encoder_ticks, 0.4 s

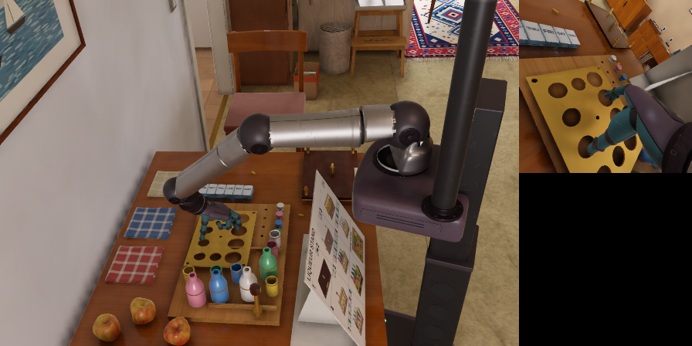R joints -22 91 -20 44 5 79 145, 580 72 58, -2 6 -100, -67 -74 -3, 96, tips 15 -11 124, 24 104 125, 6 104 125, -10 40 66, -21 39 59. Torso joints 838. Base. Camera -72 1106 1200, 34 -72 -61, -92 -38 -7
1795,3078,1822,2545,2107,2943,3702,96,15,-11,124,24,104,125,6,104,125,-10,40,66,-21,39,59,838,0,0,2048

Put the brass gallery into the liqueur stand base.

1800,3098,1829,2525,2102,2942,3709,91,15,-7,125,24,97,126,6,99,125,-10,40,66,-21,39,59,837,0,0,2048
